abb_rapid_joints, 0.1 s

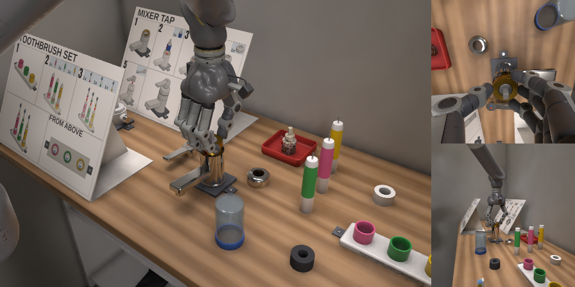R joints 59 52 54 103 -70 63 -155, 577 -181 128, 0 0 -100, -92 40 0, 43, tips 0 -30 175, 30 22 176, 0 36 179, -30 22 176. Torso joints 863. Base. Camera -111 -482 616, 76 33 -56, 38 -93 -2
MoveAbsJ [59.0,52.4,54.1,102.9,-69.7,63.1,-154.8], vmax, fine, tool0;
g_MoveTo 42.8;
Set_thumb [0.0,-29.9,175.0];
Set_index [30.3,21.6,176.4];
Set_middle [0.0,36.2,179.0];
Set_ring [-30.3,21.7,175.9];
Set_torso [863.4];
Set_base [0.0,0.0,0.0];

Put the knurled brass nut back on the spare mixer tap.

MoveAbsJ [58.6,52.8,53.7,102.8,-70.0,62.5,-154.4], vmax, fine, tool0;
g_MoveTo 27.9;
Set_thumb [0.0,-18.8,172.0];
Set_index [30.3,22.3,176.4];
Set_middle [0.0,17.4,174.9];
Set_ring [-30.3,22.1,176.0];
